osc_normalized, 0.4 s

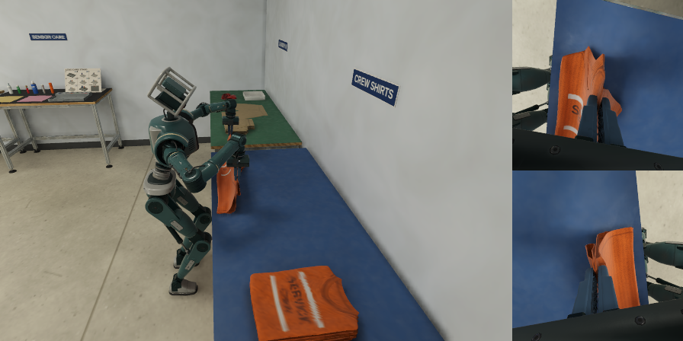R 369 -317 1010, -5 0 -100, -100 -1 5, 4. L 366 303 1010, -5 0 -100, 100 0 -5, 4. Base. Camera 288 -1622 1756, 12 87 -47, 99 -13 1

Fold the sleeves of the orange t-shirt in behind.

[-0.272, 0.000, 0.173, -0.007, 0.037, 0.000, 0.89, -0.271, -0.003, 0.179, -0.004, 0.036, -0.001, 1.00, 0.000, 0.000, 0.000]
